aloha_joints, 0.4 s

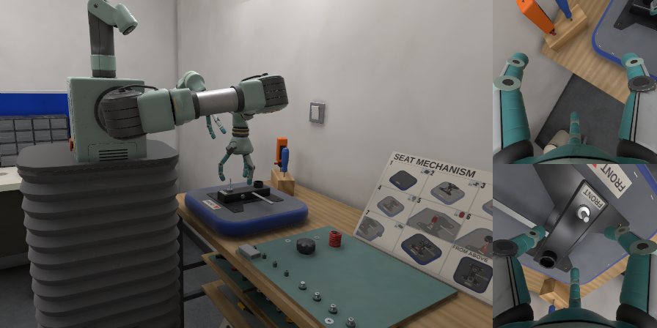R joints 100 9 -106 96 -108 90 138, 458 15 132, -2 -2 -100, -18 98 -1, 98, tips 0 -57 147, 49 29 146, -49 28 147. L joints 63 61 -38 113 -132 103 -108, 536 306 266, 50 -31 -81, -51 -86 1, 142, tips 0 82 147, 71 -41 147, -71 -41 147. Torso joints 413. Base. Camera -96 -1061 479, 46 85 -24, 88 -47 3
[1.093, 1.063, -0.659, 1.976, -2.312, 1.797, -1.893, 1.00, 0.000, 0.082, 0.147, 0.071, -0.041, 0.147, -0.071, -0.041, 0.147, 1.737, 0.165, -1.852, 1.683, -1.885, 1.572, 2.401, 0.69, 0.000, -0.057, 0.147, 0.049, 0.029, 0.146, -0.049, 0.028, 0.147, 0.413, 0.000, 0.000, 0.000]

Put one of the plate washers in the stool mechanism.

[1.093, 1.064, -0.659, 1.977, -2.312, 1.797, -1.893, 1.00, 0.000, 0.082, 0.147, 0.071, -0.041, 0.147, -0.071, -0.041, 0.147, 1.738, 0.163, -1.852, 1.680, -1.883, 1.573, 2.399, 0.91, 0.000, -0.076, 0.148, 0.067, 0.039, 0.147, -0.067, 0.039, 0.148, 0.413, 0.000, 0.000, 0.000]
